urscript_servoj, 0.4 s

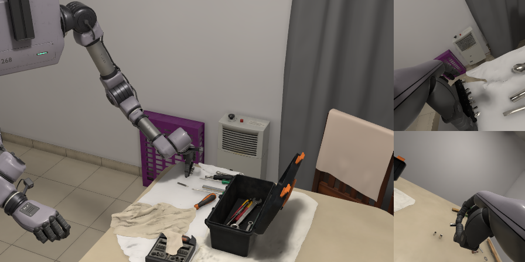R joints 36 -1 70 35 -52 -30, 727 -154 285, 33 31 -89, 83 36 44, 0, tips 15 38 108, 21 49 110, 5 44 68, -12 41 60, -27 38 55. L joints -1 21 66 -7 -92 133, 267 543 17, -2 2 -100, 72 -69 -3, 96, tips 15 16 121, 26 -109 123, 5 -109 124, -16 -109 120, -40 -105 101. Torso joints 588. Base. Camera 1764 -435 1168, -73 49 -48, 56 83 0
servoj([0.6291, -0.0178, 1.2207, 0.6084, -0.9089, -0.5190]) # right
rq_move(255) # right
set_thumb([0.015, 0.038, 0.108]) # right
set_index([0.021, 0.049, 0.110]) # right
set_middle([0.005, 0.044, 0.068]) # right
set_ring([-0.012, 0.041, 0.060]) # right
set_little([-0.027, 0.038, 0.055]) # right
servoj([-0.0147, 0.3640, 1.1472, -0.1223, -1.6049, 2.3236]) # left
rq_move(0) # left
set_thumb([0.015, 0.016, 0.121]) # left
set_index([0.026, -0.109, 0.123]) # left
set_middle([0.005, -0.109, 0.124]) # left
set_ring([-0.016, -0.109, 0.120]) # left
set_little([-0.040, -0.105, 0.101]) # left
set_torso([0.588])
set_base([0.000, 0.000, 0.0000])

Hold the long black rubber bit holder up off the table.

servoj([0.6289, -0.0183, 1.2210, 0.6073, -0.9088, -0.5186]) # right
set_thumb([0.017, 0.042, 0.107]) # right
set_index([0.021, 0.044, 0.106]) # right
servoj([-0.0201, 0.3716, 1.1481, -0.1148, -1.6007, 2.3229]) # left
set_thumb([0.014, 0.015, 0.121]) # left
set_ring([-0.016, -0.110, 0.120]) # left
set_little([-0.041, -0.105, 0.101]) # left
set_base([0.000, 0.000, -0.0001])
